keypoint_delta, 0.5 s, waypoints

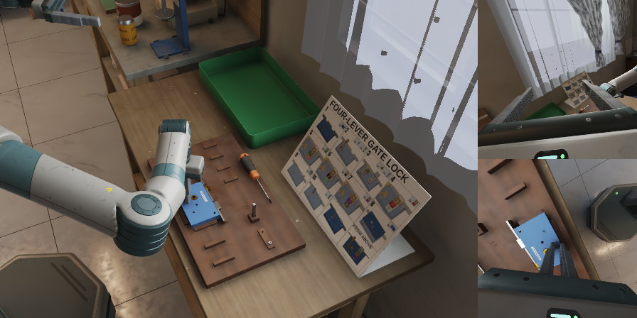R -165 1068 862, -1 100 0, -98 -1 18, 13. L -357 613 1145, 99 7 -14, -15 12 -98, 128. Base. Camera 1125, 0 72 69, 100 0 0

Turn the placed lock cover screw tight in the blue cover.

R500500500482500536518501465 L500500500 B500500500
